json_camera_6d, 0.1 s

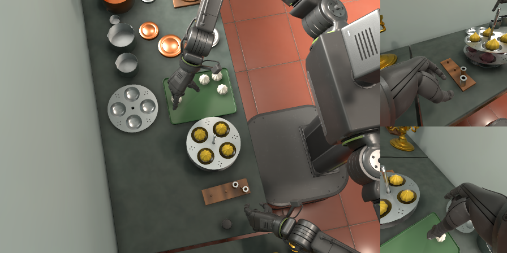R -13 -85 1325, 17 46 87, -77 61 -17, 55, tips 12 -7 104, 13 85 105, 6 37 62, -8 34 56, -18 33 50. L 197 239 1318, -6 -29 96, 99 -11 3, 17, tips 13 -19 104, 13 -60 105, 5 -37 62, -9 -33 56, -18 -33 50. Base. Camera 1402, 0 -27 -96
{"right": {"position": [-0.013, -0.085, 1.325], "rotation": [0.610, 0.648, -0.456, -0.774, 0.610, -0.170], "gripper": 0.055, "thumb": [0.012, -0.007, 0.104], "index": [0.013, 0.085, 0.105], "middle": [0.006, 0.037, 0.062], "ring": [-0.008, 0.034, 0.056], "little": [-0.018, 0.033, 0.050]}, "left": {"position": [0.197, 0.239, 1.318], "rotation": [-0.095, -0.951, -0.293, 0.994, -0.108, 0.030], "gripper": 0.017, "thumb": [0.013, -0.019, 0.104], "index": [0.013, -0.060, 0.105], "middle": [0.005, -0.037, 0.062], "ring": [-0.009, -0.033, 0.056], "little": [-0.018, -0.033, 0.050]}, "base": [0.000, 0.000, 0.000]}

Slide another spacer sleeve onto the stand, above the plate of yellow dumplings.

{"right": {"position": [-0.010, -0.067, 1.319], "rotation": [0.610, 0.647, -0.457, -0.774, 0.609, -0.172], "gripper": 0.056, "thumb": [0.012, -0.007, 0.105], "index": [0.013, 0.085, 0.105], "middle": [0.006, 0.037, 0.062], "ring": [-0.008, 0.033, 0.056], "little": [-0.018, 0.033, 0.050]}, "left": {"position": [0.197, 0.239, 1.318], "rotation": [-0.094, -0.951, -0.293, 0.994, -0.108, 0.031], "gripper": 0.017, "thumb": [0.013, -0.018, 0.104], "index": [0.013, -0.060, 0.105], "middle": [0.005, -0.037, 0.062], "ring": [-0.009, -0.033, 0.056], "little": [-0.017, -0.033, 0.050]}, "base": [-0.001, -0.013, 0.000]}
